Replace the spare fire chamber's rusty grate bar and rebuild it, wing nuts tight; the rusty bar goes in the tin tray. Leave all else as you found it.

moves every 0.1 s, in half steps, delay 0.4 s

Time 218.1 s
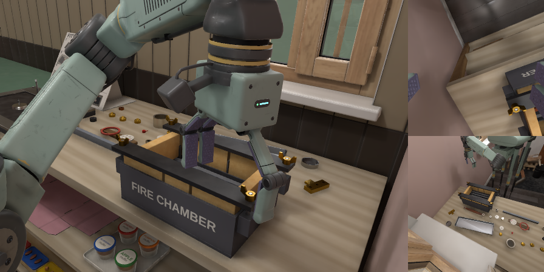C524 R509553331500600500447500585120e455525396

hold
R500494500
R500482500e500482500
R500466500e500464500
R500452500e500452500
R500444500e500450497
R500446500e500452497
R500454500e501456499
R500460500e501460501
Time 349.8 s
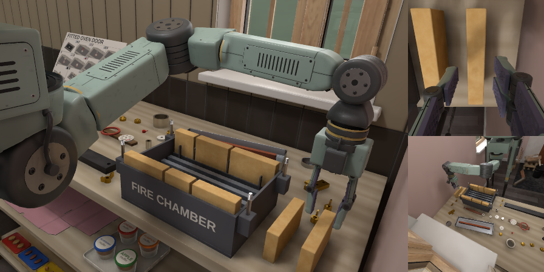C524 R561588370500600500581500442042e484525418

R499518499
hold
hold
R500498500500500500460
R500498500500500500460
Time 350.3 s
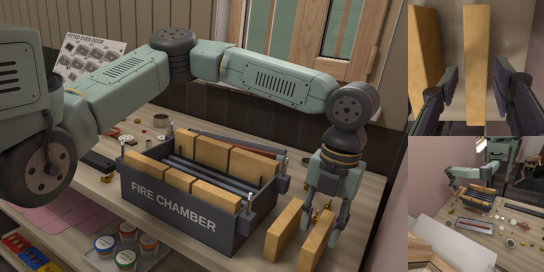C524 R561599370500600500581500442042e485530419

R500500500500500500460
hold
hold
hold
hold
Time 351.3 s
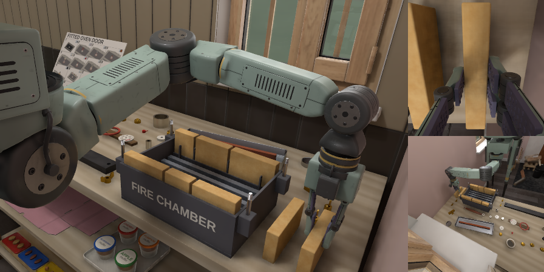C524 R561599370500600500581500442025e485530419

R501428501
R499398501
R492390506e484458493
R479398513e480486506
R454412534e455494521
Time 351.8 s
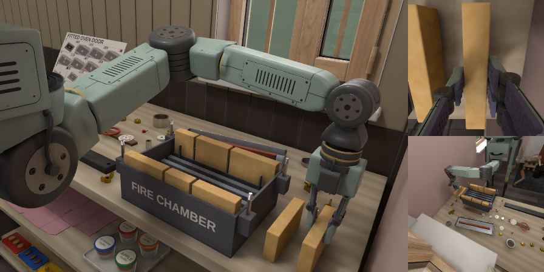C524 R561595370500600500581500442025e485528419

R431422553e429486529
R417426562
R415430561
R420452556
R428482550500498503500
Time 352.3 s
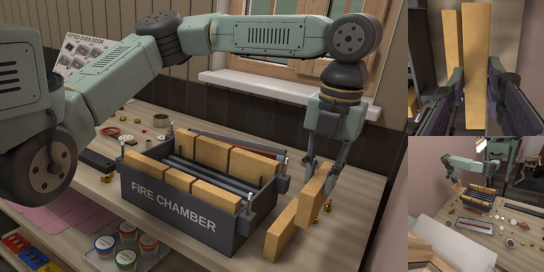C524 R554571374501600500581500442025e479522420

R446524537
R464554527
R482558513
R493542504e493526510
R499522499
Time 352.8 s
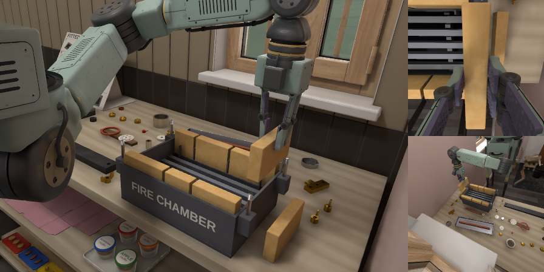C524 R534559389500600500582500442025e456518426

hold
hold
hold
R499506501
R499516504
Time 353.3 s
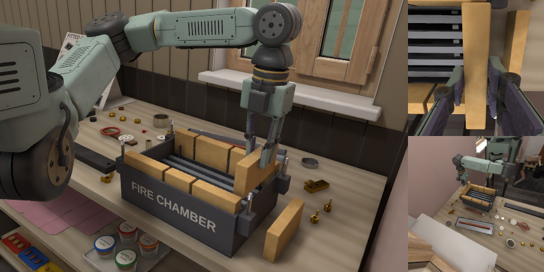C524 R531571391500600500582500442025e451525429

R501524501
R503522497
R504522496
R501526499
R500530500
R499534499500500497500
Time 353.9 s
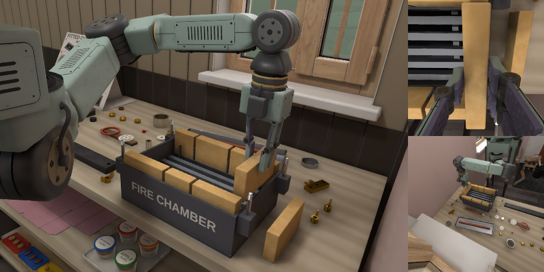C524 R531574392500600500582500442025e450526430

R499530501
R500524500
R500512500
hold
hold
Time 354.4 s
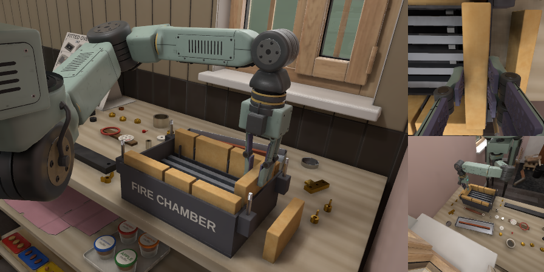C524 R531582391500600500582500442025e451529431

R500498500500500500500
hold
hold
hold
hold
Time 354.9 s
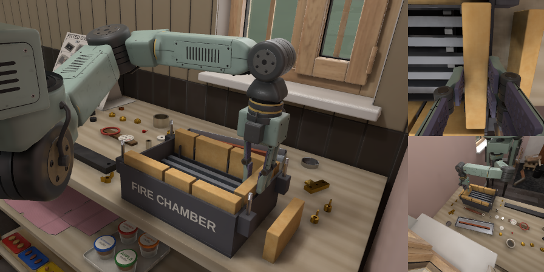C524 R531585391501600501582500442025e450531431

hold
hold
hold
R500496500500500500512
R500500500
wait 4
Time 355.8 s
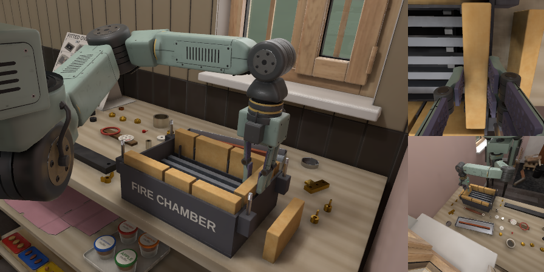C524 R531585391501600501582500442026e450531431

R500484500499500501500
R500462500
R501430499499502501500
R507410496499502501505
R525416482500500500500
R544446468
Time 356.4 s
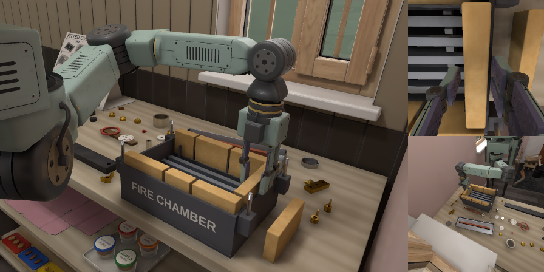C524 R531584391501600501582500442037e450530431

R557496460
R558540459
R550582465e562536495
R539598473
R522588485
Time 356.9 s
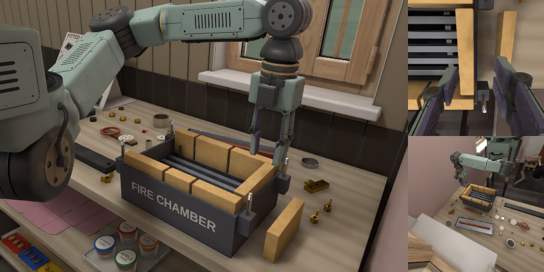C524 R536566388501600500581500442042e456521427

R508558494
R501528499
hold
R500502500
hold
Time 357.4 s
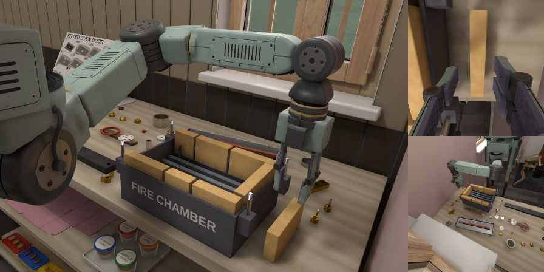C524 R547584380500600500581500442042e470528426

hold
R500510500
R499522499
R499542499
R499554499
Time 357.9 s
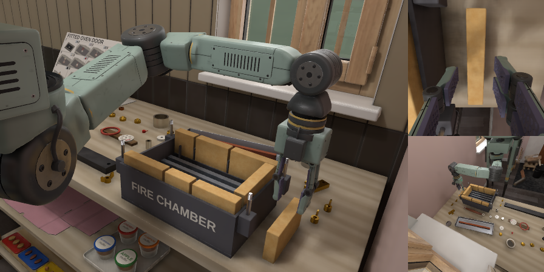C524 R547587380500600500581500442042e470529426

R499550499
R500534500
R500516500
hold
hold
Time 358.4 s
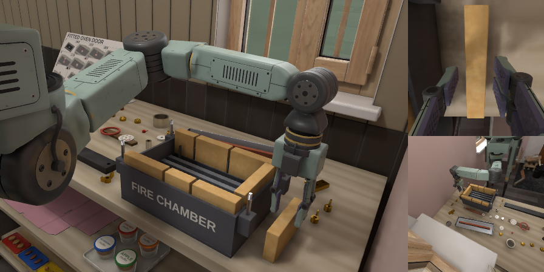C524 R547596379500600500581500442042e470532427

R499500501499502501460
R500500500499502501460
R500500500500500500460
hold
hold
hold
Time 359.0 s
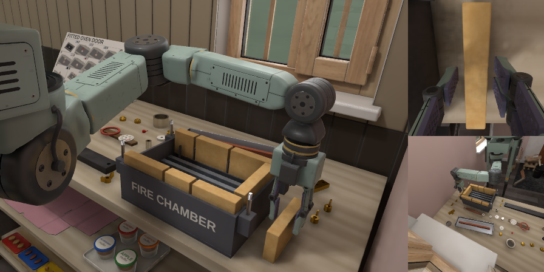C524 R547599380500600500581500442041e470535427

hold
hold
hold
hold
R500484500
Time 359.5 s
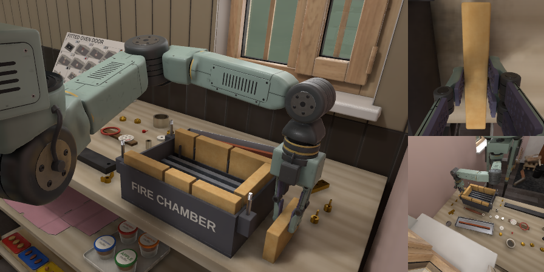C524 R547599379500600500581500442025e470535427

R500462500
R501422501
R500388500
R500370500e495446485
R496372502
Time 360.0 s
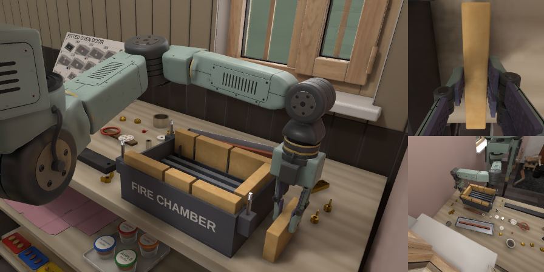C524 R547599380500600500581500442025e470534427

R483390512
R465418525
R438448546
R414476562
R397490574e386520527
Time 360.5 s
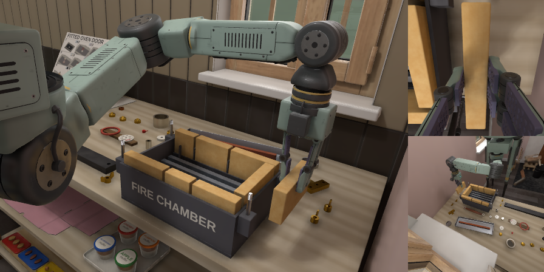C524 R547573380500600500581500442025e469523424

R395492577e382528523
R391492578e379530515
R391490578e371508497
R391492578e366498481
R391490578e367486466
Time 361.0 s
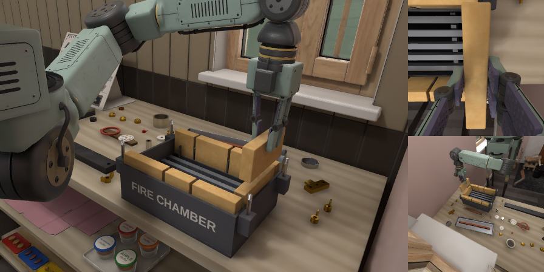C524 R530561392501600500581499442025e449520428

R391490578e374492458
R393490578e388502458
R399496572e401496451
R406504568e412502453
R429530549e438518469
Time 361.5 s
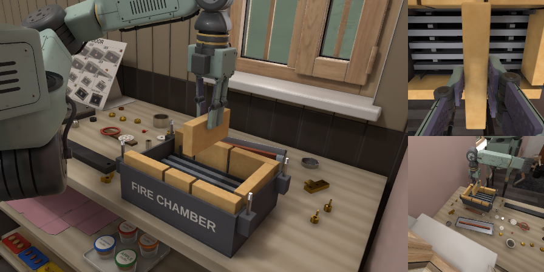C524 R502559411501600500581499442025e416523426

R456554532e457520479
R481560515e474500481
R493546504e485494486
R500522500
hold
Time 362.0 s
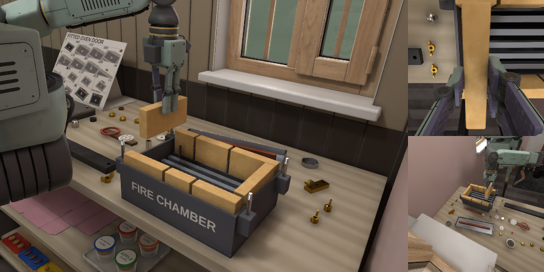C524 R478560428501600500581499442025e392525415

hold
hold
hold
hold
R501506499500498500500
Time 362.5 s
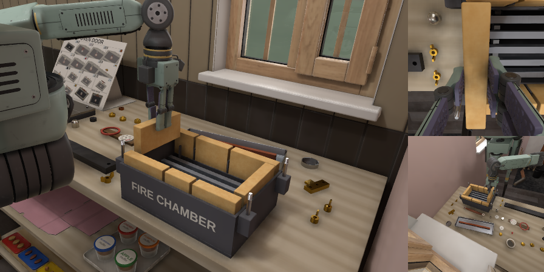C524 R475571431500600500581500442025e388525413

R503518497
R501524499
R496522502
R494522503
R497524500
R500530500
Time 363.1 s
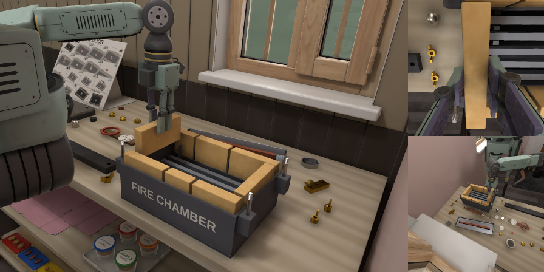C524 R476573430500600500582500442025e388526413

R501534499
R501530499
R501524499
R500510500
hold
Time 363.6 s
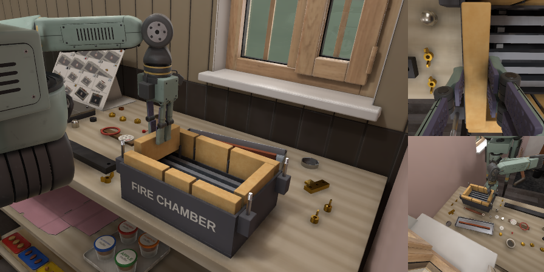C524 R475581431500600500582500442025e387530413

hold
R500500500500500500512
hold
hold
hold
hold
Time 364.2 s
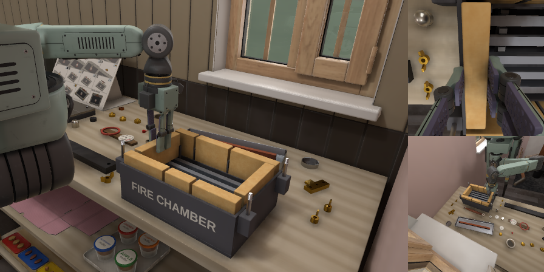C524 R475586430500600500582500442025e387532414

hold
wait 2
R500482500
R500460500
R500428500500502500500
R496404502500506500525
